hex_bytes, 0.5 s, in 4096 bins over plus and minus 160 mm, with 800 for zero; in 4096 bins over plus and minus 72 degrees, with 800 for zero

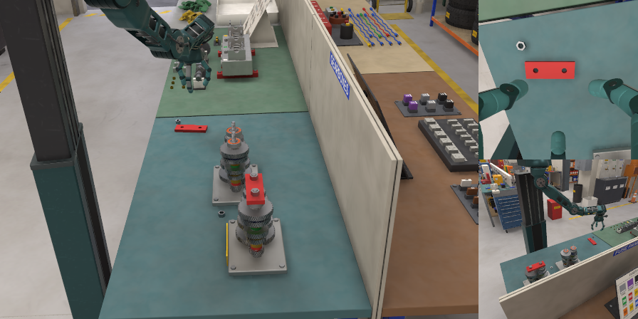R -200 725 1833, 0 100 1, 80 0 -60, 76, tips 0 -46 152, 40 23 153, -41 23 152. Base. Camera 914, -2 50 87, 100 4 0

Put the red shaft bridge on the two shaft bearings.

8037FD9068008008007AB800800800800800800800800800800800800
